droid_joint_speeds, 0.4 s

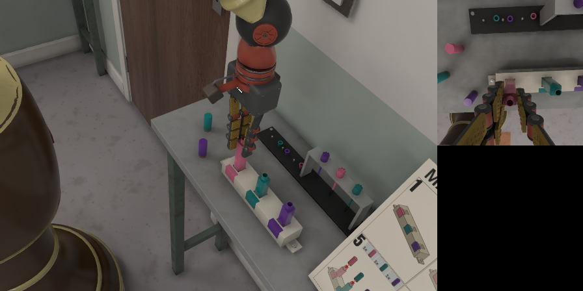R joints 37 20 32 90 0 38 -33, 484 -344 109, 0 0 -100, -6 -100 0, 18. Torso joints 261. Base. Camera 92 -730 729, 43 50 -76, 81 -59 7

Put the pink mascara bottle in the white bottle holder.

[0.00, 0.09, 0.05, -0.03, 0.00, -0.11, 0.00, 0.90, 0.000, 0.000, 0.000, 0.000]
